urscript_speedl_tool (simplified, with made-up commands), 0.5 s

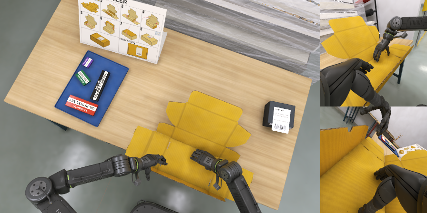R 202 1352 119, -3 100 3, -83 -4 56, 81, tips 13 -9 103, 18 89 104, 4 84 106, -11 90 102, -24 88 86. L -2 1265 79, 33 87 -37, -74 -1 -68, 81, tips 13 10 103, 18 -89 104, 3 -90 105, -11 -90 102, -23 -89 85. Base. Camera 2165, 1 96 28, 100 -1 0

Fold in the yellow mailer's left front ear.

right: speedl(in_tool([0.001, 0.000, 0.000, 0.00, 0.00, 0.00]), a=5)
right: rq_move(5)
right: set_thumb([0.000, 0.000, 0.000])
right: set_index([0.000, 0.000, 0.000])
right: set_middle([0.000, 0.013, -0.002])
right: set_ring([0.000, 0.000, 0.000])
right: set_little([0.000, 0.000, 0.000])
left: speedl(in_tool([-0.119, -0.010, 0.031, 0.31, 0.30, -0.40]), a=5)
left: rq_move(2)
left: set_thumb([0.000, 0.000, 0.000])
left: set_index([0.000, 0.000, 0.000])
left: set_middle([0.000, 0.000, 0.000])
left: set_ring([0.000, 0.000, 0.000])
left: set_little([0.000, 0.000, 0.000])
set_base([0.000, 0.000, 0.000])
